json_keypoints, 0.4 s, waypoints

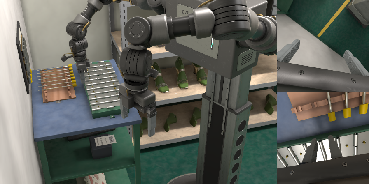R 277 -649 70, 0 1 -100, -44 -90 -1, 27. L 600 186 414, 0 0 -100, 0 100 0, 110. Base. Camera 1184 882 1105, -54 -64 -54, -75 66 -2
{"right": {"points": [277.3, -650.0, 190.4, 287.9, -627.8, 70.6, 266.9, -670.3, 70.2]}, "left": {"points": [600.3, 185.5, 534.5, 600.2, 250.6, 414.5, 600.2, 120.6, 414.4]}, "base": [0.0, 0.0, 0.000]}

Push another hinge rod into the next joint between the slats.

{"right": {"points": [301.5, -698.0, 181.2, 312.3, -676.5, 61.3, 291.2, -719.0, 61.1]}, "left": {"points": [600.4, 185.5, 534.2, 600.2, 250.5, 414.3, 600.3, 120.5, 414.2]}}
